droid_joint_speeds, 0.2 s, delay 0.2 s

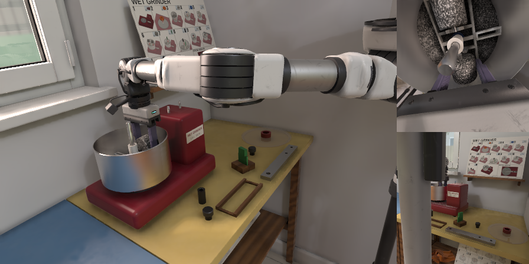R joints -37 98 95 76 82 87 -109, 850 -11 170, 0 0 -100, 94 -34 0, 57. Torso joints 645. Base. Camera 447 638 498, 31 -87 -38, -95 -30 -8

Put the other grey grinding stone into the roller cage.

[0.01, -0.05, 0.04, 0.00, 0.04, -0.05, 0.00, 0.60, 0.000, 0.000, 0.000, 0.00]
